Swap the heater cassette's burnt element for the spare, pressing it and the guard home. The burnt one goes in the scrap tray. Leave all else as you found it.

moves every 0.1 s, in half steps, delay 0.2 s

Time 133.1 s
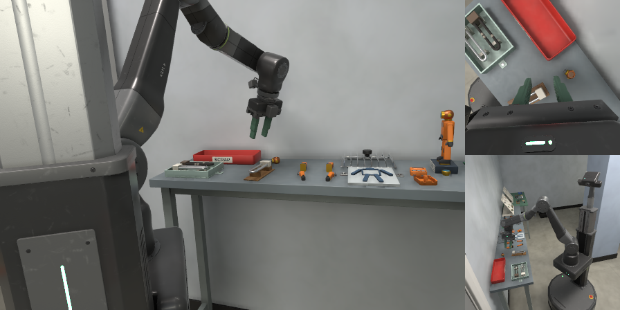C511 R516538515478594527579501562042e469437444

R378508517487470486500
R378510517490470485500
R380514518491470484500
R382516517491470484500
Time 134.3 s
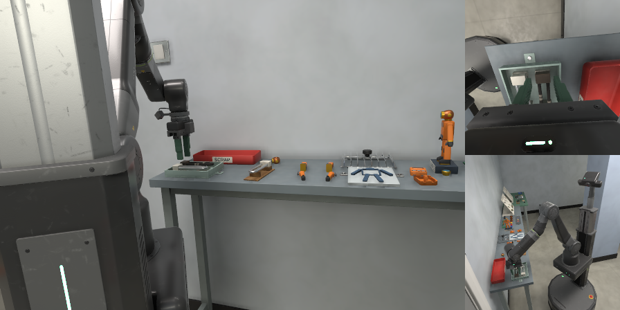C511 R453554525501600500535500594042e436437455

R499514497
hold
hold
hold
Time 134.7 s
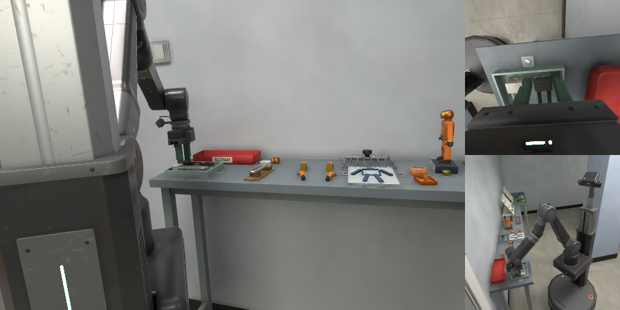C511 R453560525500600500534500594042e437439459

hold
hold
R501498498
hold
R501498498
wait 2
R500496500
hold
R501496498
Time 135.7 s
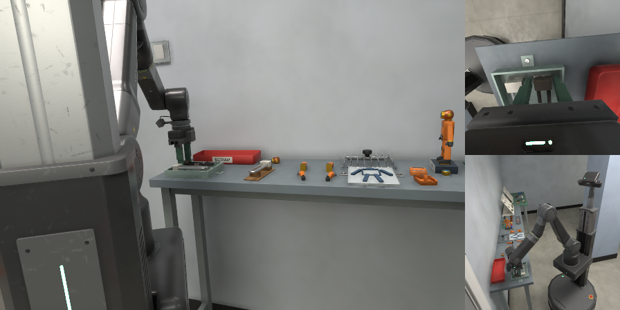C511 R454560525500600500535500594042e437439458

hold
hold
hold
R498498499500500500476
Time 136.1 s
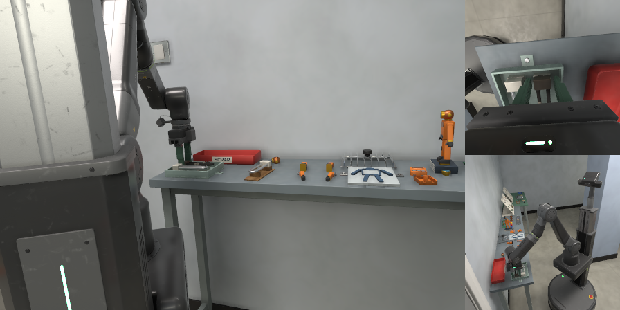C511 R454560525500600500535500594042e437439458

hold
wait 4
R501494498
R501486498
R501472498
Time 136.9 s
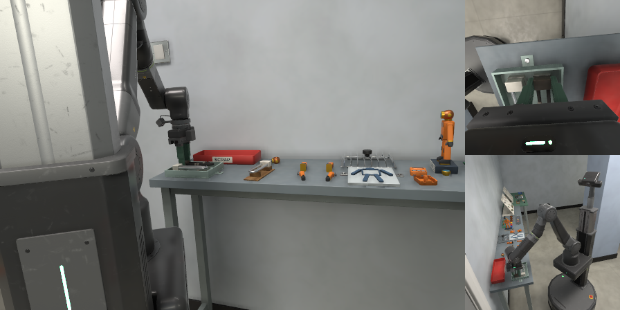C511 R454560525500600500535500594031e437439458

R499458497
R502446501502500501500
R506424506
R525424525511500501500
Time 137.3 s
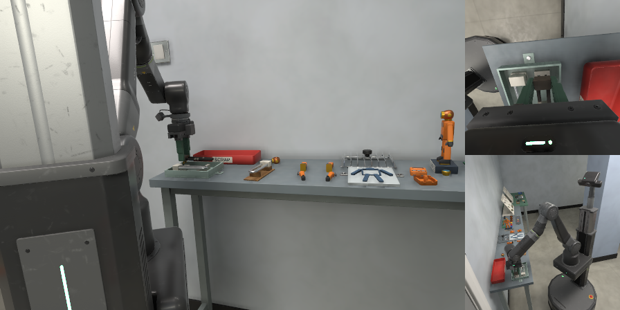C511 R454553525500600500535500594032e437437455

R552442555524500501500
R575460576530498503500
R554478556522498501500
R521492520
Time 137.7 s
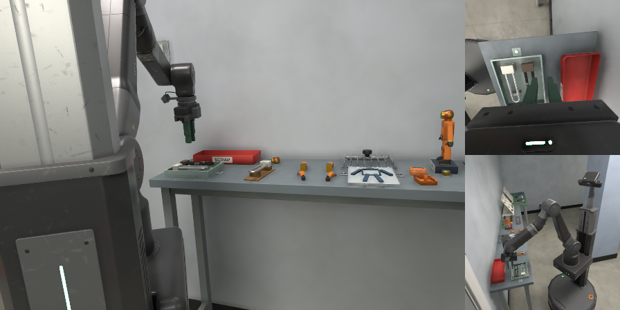C511 R462539534499599512534489593018e439434449

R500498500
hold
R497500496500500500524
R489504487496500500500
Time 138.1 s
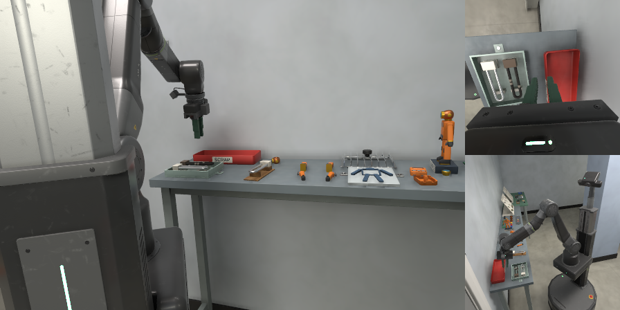C511 R467537539498598519534483593018e442435451

R477512474491500500500
R463522460485500499500
R454530451480502499500
R453538448480502499500
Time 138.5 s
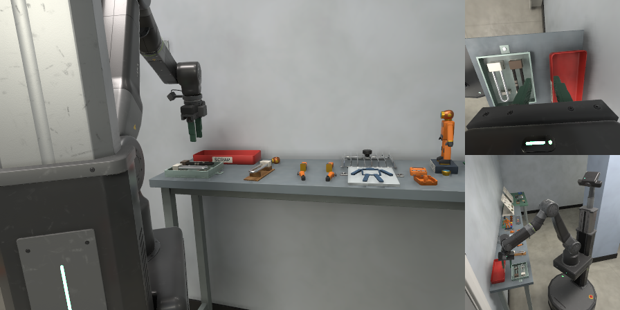C511 R463539536499599514534487593042e441435451

R459544453483500498500
R475548471489500499500
R489550487
R496544495
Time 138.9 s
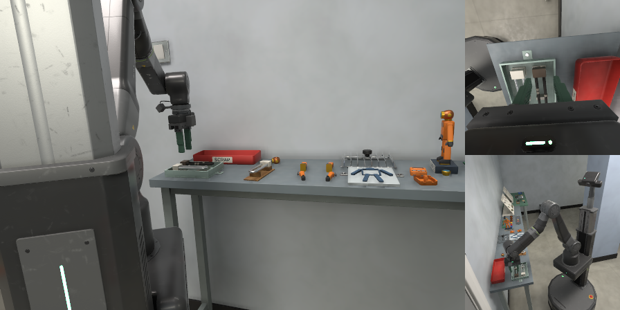C511 R454549526500600501534499594042e437435452

R499534497
R501524498
R501520498
R499512497
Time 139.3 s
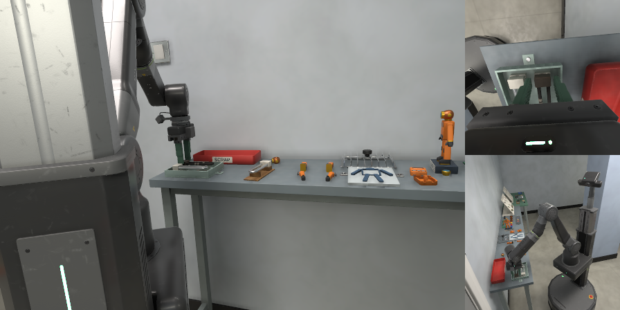C511 R454558525500600500534500594042e437438457

hold
hold
hold
R500498500500500500476
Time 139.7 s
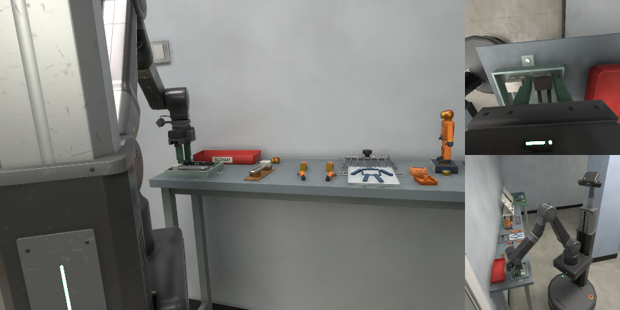C511 R454560525500600500534500594042e437439458

hold
hold
R499498497
hold
hold
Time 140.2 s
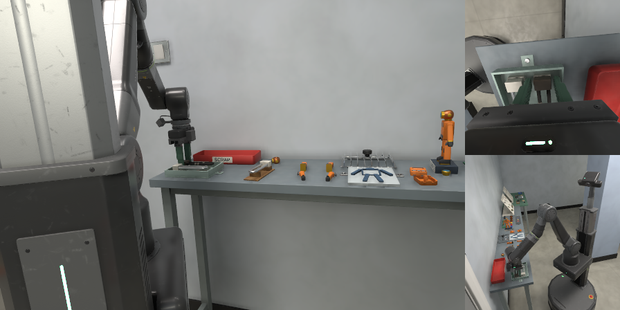C511 R454560525500600500534500594042e437439458

hold
R499492497
R499486497
R499484497
R499486497
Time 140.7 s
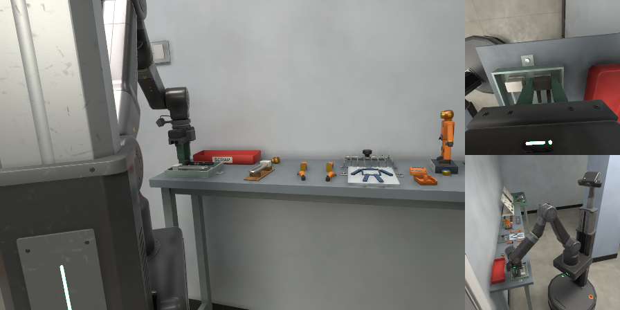C511 R454559525500600500535500594031e437439458

R500488500
R500488500
hold
R499496497
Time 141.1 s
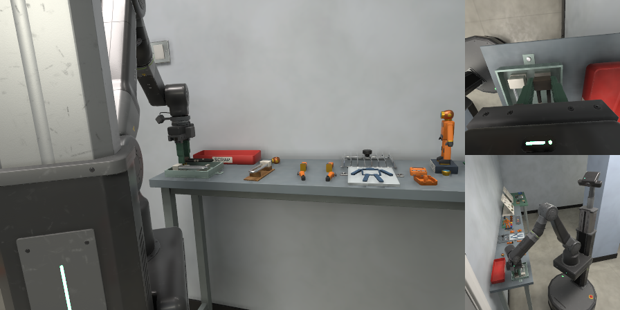C511 R454557525500600500534500594031e437438456

hold
hold
R499480497
R501458498
R506434506504500500500
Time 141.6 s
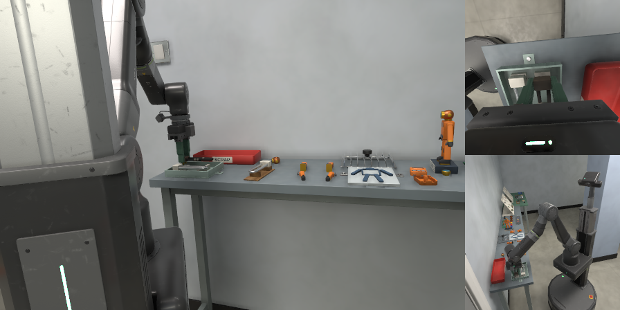C511 R454556525500600500534500594031e437438456

R517424518509500500500
R544434546518500500500
R568456572527498501500
R581472586533498502500
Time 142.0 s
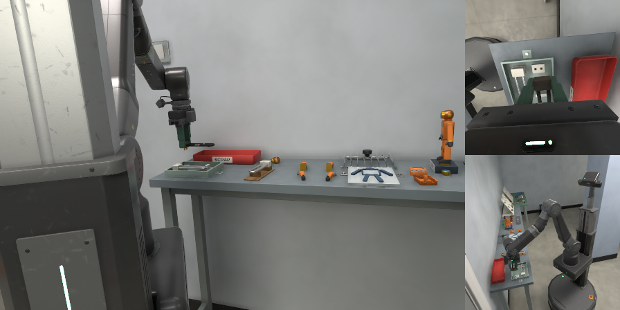C511 R456542528500600505534495594031e437434449

R584480585535498498500
R574496573531500496500
R557512560525500495500
R531526535515500497500
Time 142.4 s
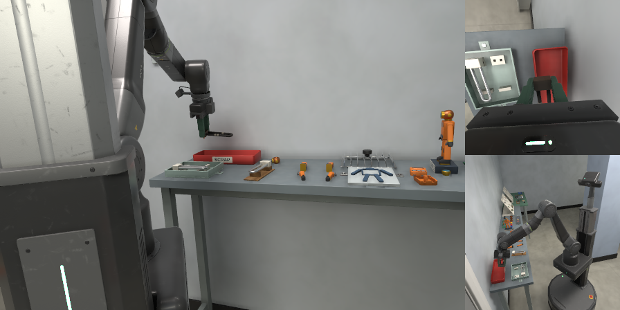C511 R474536546499596528533474591031e444436453

R511530513506500497500
R502518501
hold
hold
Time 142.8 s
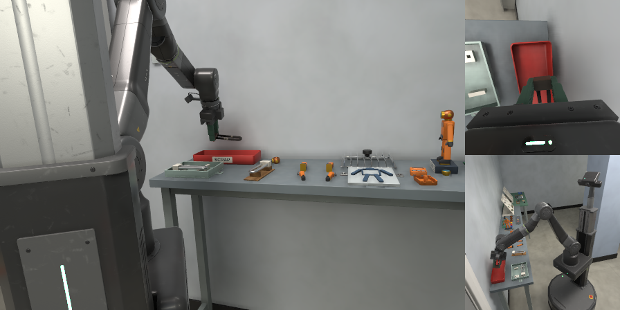C511 R480542553501593536533465588031e448439458

hold
hold
R496498498
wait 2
R499498497
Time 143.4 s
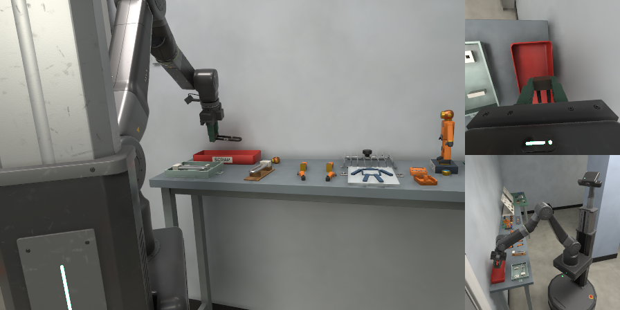C511 R480542553501593536533465588031e448440458

hold
R499498497
R499506497
R500520500
R499538502
R499552502
R499554502502500501500
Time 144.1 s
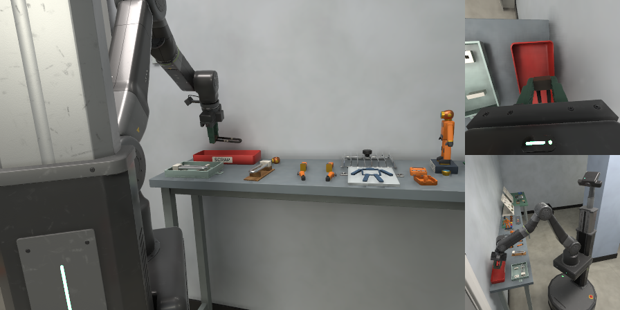C511 R480544553501593536532465588031e448440459

R499550502
R498540499
R498526499
R499512497
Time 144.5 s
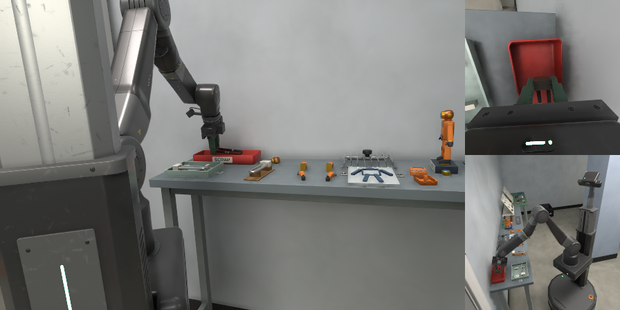C511 R480556554501593537533465588031e449445465

R499504497
hold
hold
R498498499500500500512
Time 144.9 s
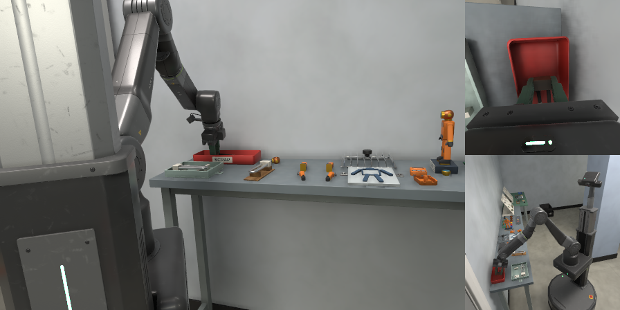C511 R480560554501593537533465588031e450446467

hold
hold
hold
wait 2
R499478493
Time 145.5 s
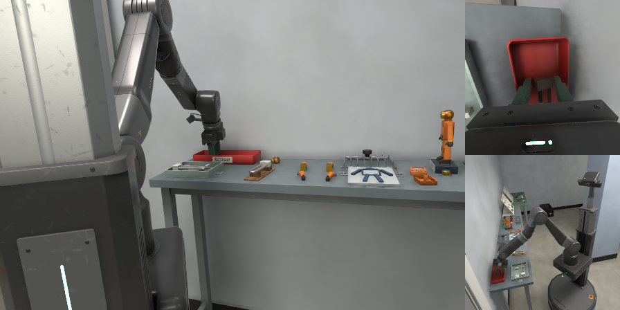C511 R479560554501593537533465588043e450446467

R499454488
R504428480499498497500
R511416470496490495500
R532428449490470488500
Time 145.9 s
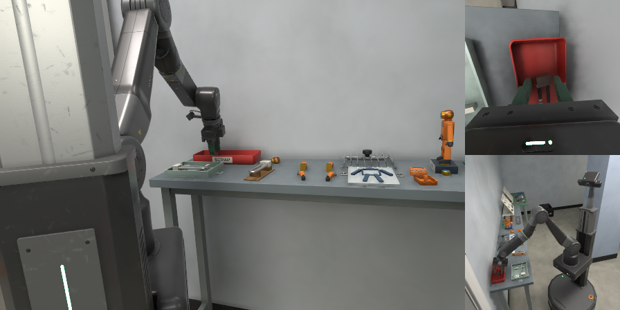C511 R480555553501593537533465588043e449444464

R555452430485448481500
R575476415480434478500
R586488406475424478500
R591496401475420480500
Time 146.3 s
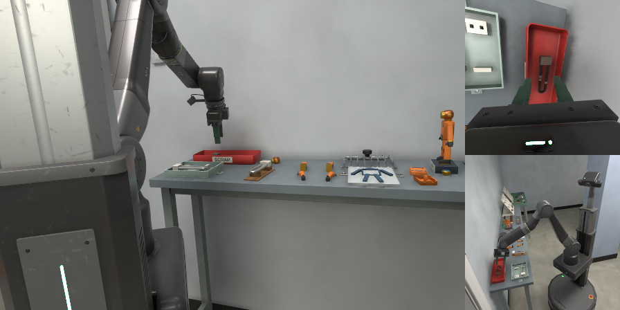C511 R487541543502595531510469595043e450437453

R589500400476418485500
R586504403476420490500
R583506408476424494500
R568514423481436497500
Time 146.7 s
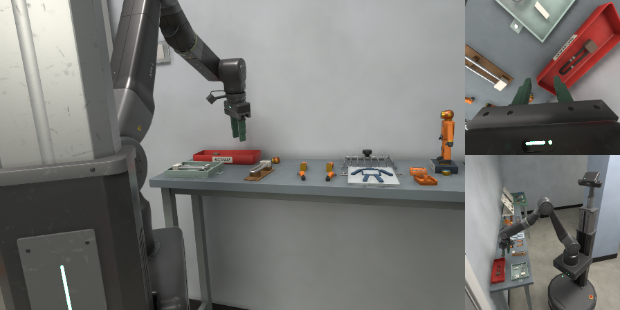C511 R506540523502599515451487586043e458436448

R552522440487450500500
R532530461491468500500
R515532481494484499500
R504520493
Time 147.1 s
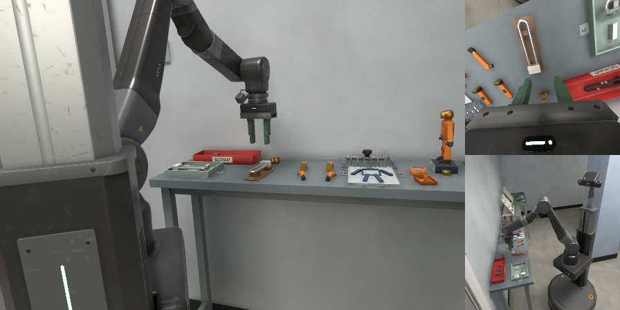C511 R521543506500600503416499554043e466437447

hold
hold
R499518497
R499536497
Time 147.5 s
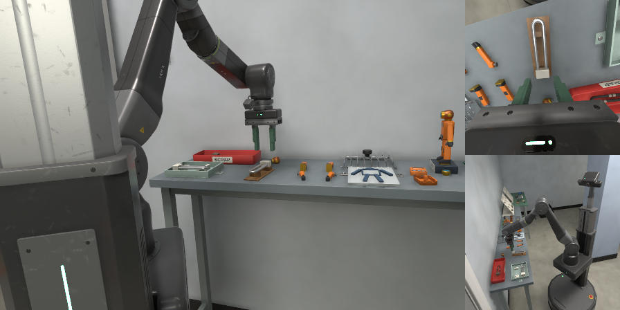C511 R523547504500600500412500548043e468439448

R500542500
R500540500
R498536499
R497528496
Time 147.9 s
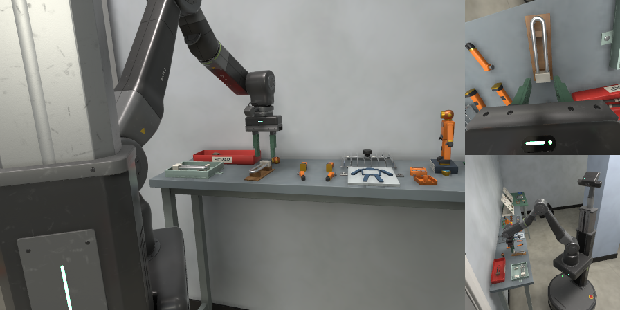C511 R523553504500600500412500548043e470441451

R498516499
hold
hold
hold
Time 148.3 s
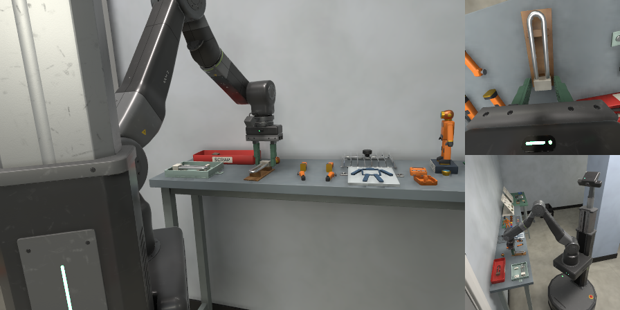C511 R523560504500600500412500548043e471443454

hold
R499498497502500501475
hold
R499498497500500500500
hold
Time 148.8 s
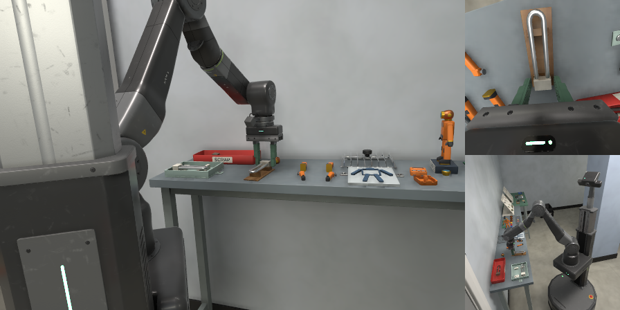C511 R523560504500600500412500548043e471443454

R498498499
hold
R498496499
R498488499
R498476499
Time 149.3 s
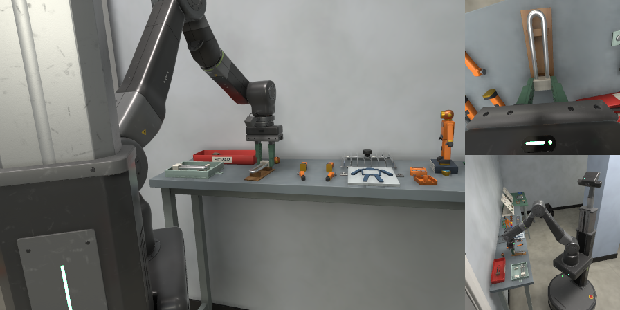C511 R523560504500600500412500548031e472443454

R499460497
R495444497500498500500
R478434502500486500500
R458432511500472500500
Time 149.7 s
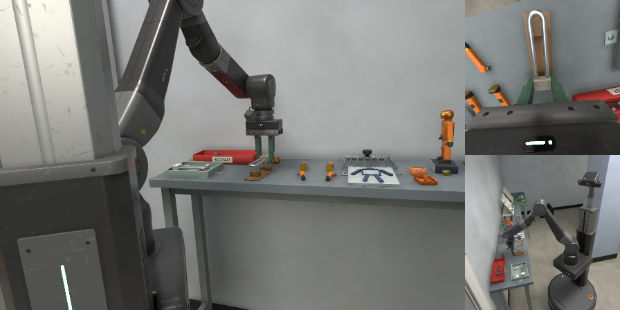C511 R523554504500600500412500548031e470441452

R436452518500456500500
R420474523500442500500
R412488526500438500500
R410492525500438500500
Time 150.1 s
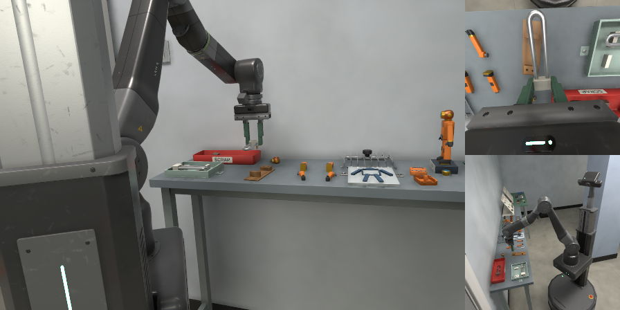C511 R513542507500600500403500524031e463436446

R410494525500438500500
R410496525500436500500
R409498526502436501500
R409500526501438503500
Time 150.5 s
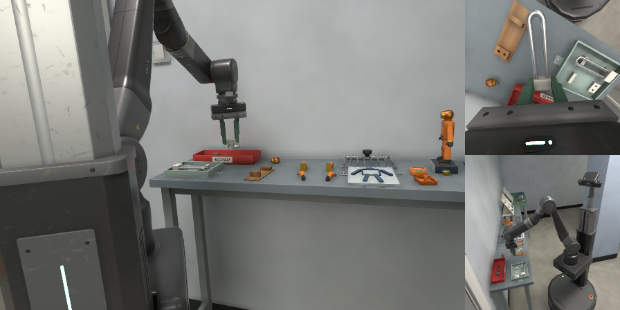C511 R493541513501600500403501477031e453433445

R410500525499438502500
R410502525500438500500
R410504525500438500500
R414508525502440501500
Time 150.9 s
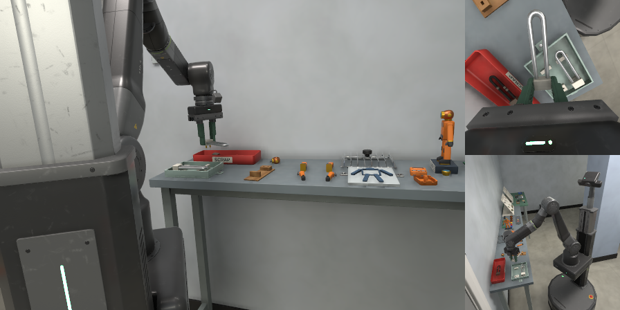C511 R474541519500600500425500434031e445433446

R426518520502448501500
R442528515500460500500
R466536509500476500500
R487540502
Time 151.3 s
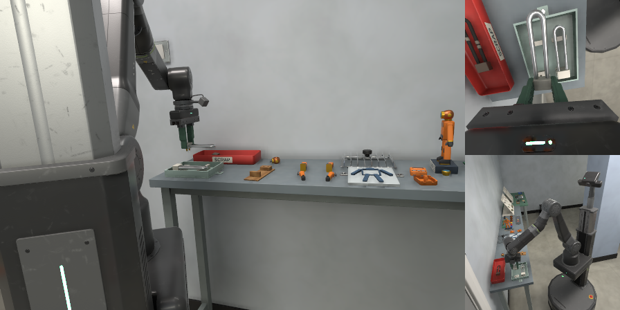C511 R456545524500600500458500409031e438433449

R498538499502498501500
R499530497
R499516497
hold
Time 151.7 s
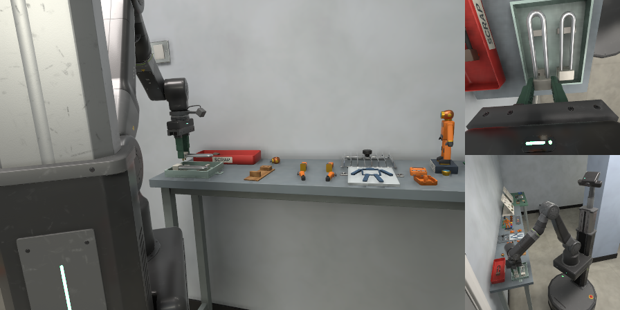C511 R453553525500600501466500406031e437436454

hold
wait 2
R500506500498500499500
R502514501
R502516501498500499500
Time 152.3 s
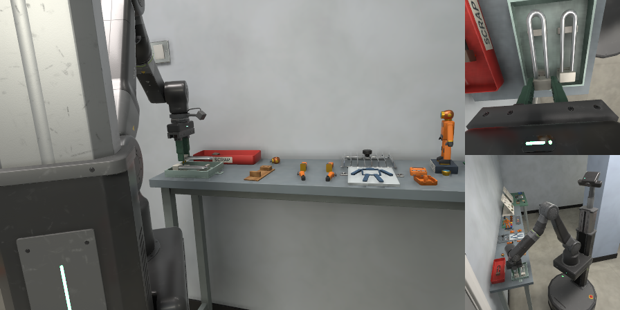C511 R453555525500600501465501406031e437437455

R501512498
R501510498
R499510497
hold
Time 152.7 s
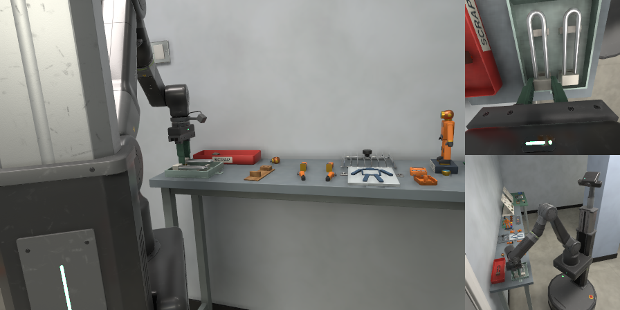C511 R454558525500600499465499406031e437438457

hold
R501498498
hold
hold
hold
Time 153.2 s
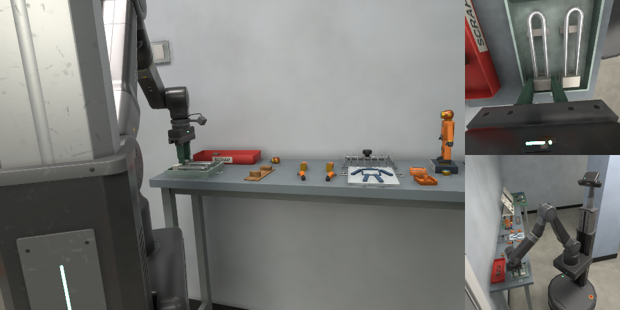C511 R454559525500600499465500406031e437439458

R499504497
R499510497
R499514497
R500520500
R500524500
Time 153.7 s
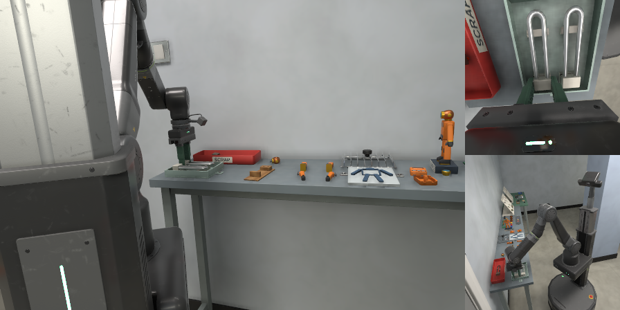C511 R454560525500600500465500406031e437439458

R501526498
hold
hold
hold
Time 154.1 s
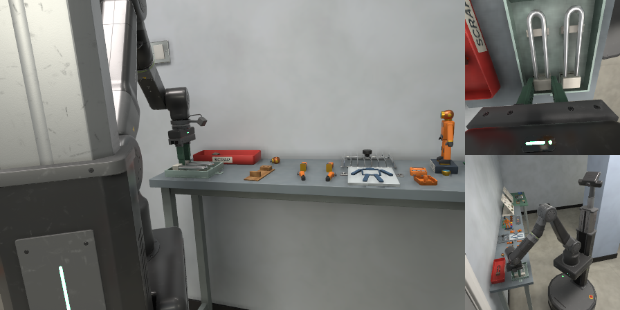C511 R454560525500600500465500406031e437439459

R501518498
R501510498
R501502498
R501496498
R501494498
hold
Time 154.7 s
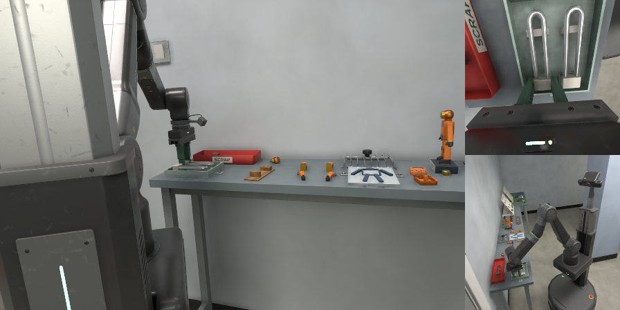C511 R454560525500600500465500406031e437439458

hold
R499498497500500500500
hold
hold
hold
R501498498500500500511
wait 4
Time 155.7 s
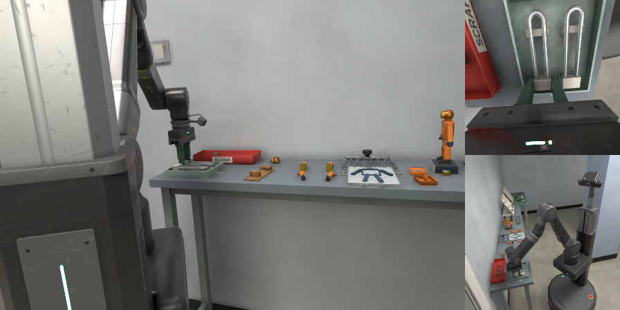C511 R454560525500600500465500406031e437439458

hold
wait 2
R499478497
R501454498500502500500
R508430498499508502500
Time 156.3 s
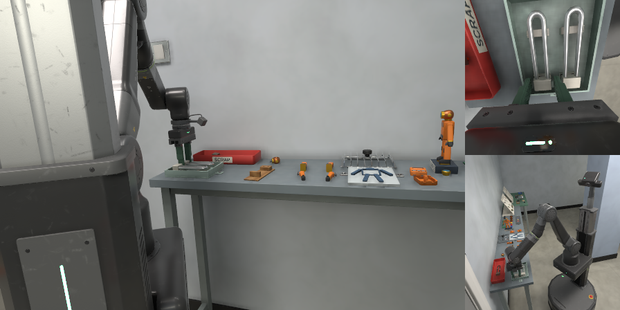C511 R454560525500600500465500406042e437439458

R519422494498518504500
R545436488501542507500
R571458481501564512500
R585474477500576516500
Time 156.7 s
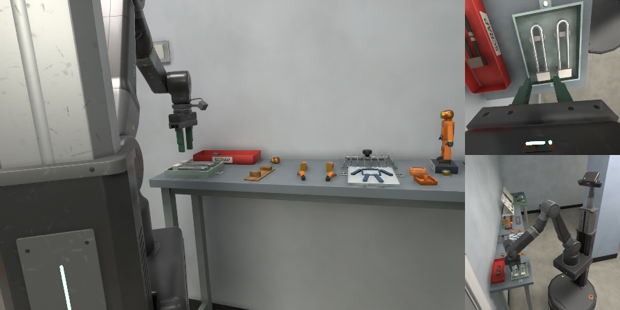C511 R457545524498600500455499410042e438435451

R587480476500580516500
R589484477500580518500
R591486478499580520500
R591488478499578520500
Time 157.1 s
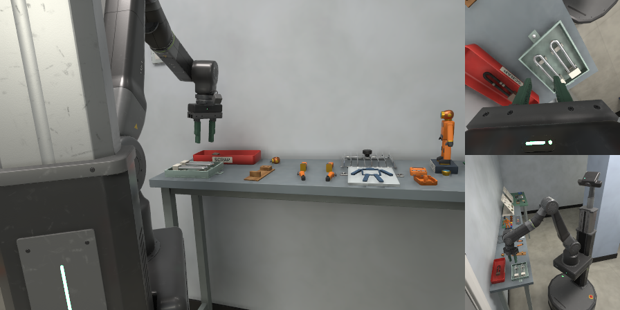C511 R475539520487599504414491449042e447433446

R591488478499578520500
R593490479498578521500
R594492477497578523500
R595492478498578526500
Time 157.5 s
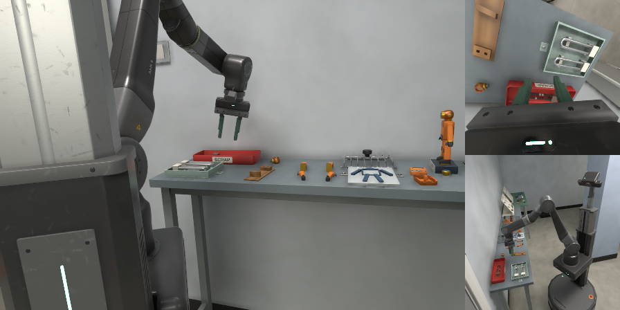C511 R496537516477596514403476507042e458434444

R595492478498578526500
R595492478497576528500
R597494479498576529500
R599496480499576531500
